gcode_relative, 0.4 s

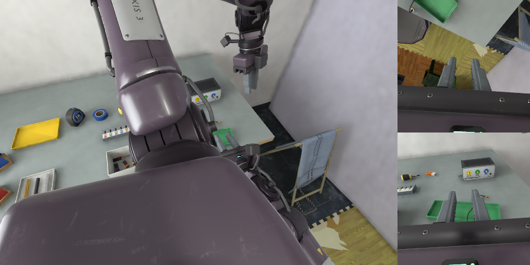R 225 400 171, -7 98 -21, 100 7 0, 24. L 358 526 242, 15 -23 -96, 87 50 1, 24. Camera 72 104 621, 15 59 -80, 97 -24 0

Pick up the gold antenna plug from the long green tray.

T1 G91 G1 X-0.1 Y0.1 Z-33.8
T2 G91 G1 X0.1 Y-0.2 Z-34.5
